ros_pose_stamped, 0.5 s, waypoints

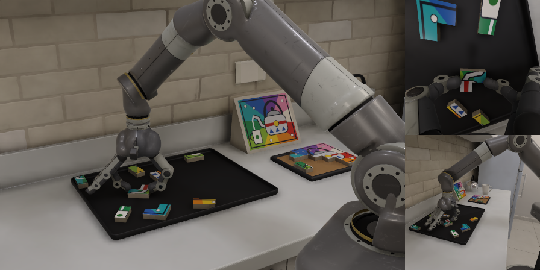R 706 -84 19, 3 2 -100, 84 54 4, 45, tips 0 -35 158, 30 122 160, 0 33 161, -30 120 161. Base. Camera -93 733 562, 55 -76 -33, -81 -58 -1
pose: {position: {x: 0.7063, y: -0.0840, z: 0.0189}, orientation: {x: 0.479, y: 0.878, z: 0.016, w: 0.009}}
gripper: {position: 0.0450}
thumb: {thumb_x: 0.0000, thumb_y: -0.0349, thumb_z: 0.1582}
index: {index_x: 0.0303, index_y: 0.1215, index_z: 0.1599}
middle: {middle_x: 0.0000, middle_y: 0.0334, middle_z: 0.1607}
ring: {ring_x: -0.0303, ring_y: 0.1202, ring_z: 0.1609}
base: {forward: 0.0000, left: 0.0000, turn_left: 0.000}

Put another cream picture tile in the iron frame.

pose: {position: {x: 0.7064, y: -0.0839, z: 0.0200}, orientation: {x: 0.479, y: 0.878, z: 0.016, w: 0.009}}
gripper: {position: 0.0308}
thumb: {thumb_x: 0.0000, thumb_y: -0.0349, thumb_z: 0.1572}
index: {index_x: 0.0303, index_y: 0.1174, index_z: 0.1634}
middle: {middle_x: 0.0000, middle_y: 0.0304, middle_z: 0.1587}
ring: {ring_x: -0.0303, ring_y: 0.1165, ring_z: 0.1640}
base: {forward: 0.0000, left: 0.0000, turn_left: -0.001}
